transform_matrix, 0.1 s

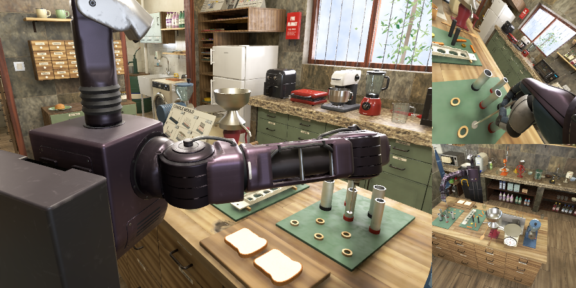R 638 -413 1109, 9 1 -100, 99 9 9, 0, tips 15 32 90, 16 44 92, 5 37 56, -8 34 50, -18 34 46. Base. Camera -317 -409 1537, 84 43 -33, 45 -89 -1
matrix: -0.087 0.992 0.094 0.638 0.996 0.087 0.006 -0.413 -0.003 0.094 -0.996 1.109; gripper: 0.000; thumb: 0.015 0.032 0.090; index: 0.016 0.044 0.092; middle: 0.005 0.037 0.056; ring: -0.008 0.034 0.050; little: -0.018 0.034 0.046
base: 0.000 0.000 0.000

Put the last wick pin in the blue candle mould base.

matrix: -0.088 0.992 0.087 0.638 0.996 0.087 0.011 -0.413 0.003 0.088 -0.996 1.134; thumb: 0.015 0.034 0.089; index: 0.017 0.041 0.090; ring: -0.009 0.034 0.050
